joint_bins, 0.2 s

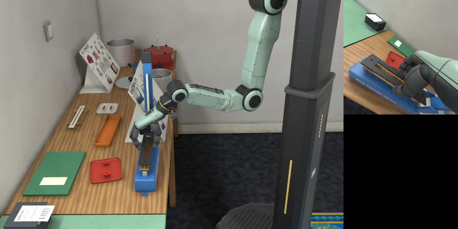R joints -60 4 109 -16 -77 23, 384 433 125, 3 2 -100, 81 58 3, 42, tips 20 25 149, 31 86 150, 8 86 150, -14 50 69. Torso joints 719. Base. Camera -496 1414 941, 54 -71 -46, -81 -59 -4

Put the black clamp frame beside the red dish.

129 134 126 129 125 126 61 128 128 128 128 128 128 128 128 128 128 129 127 128 128 128 128
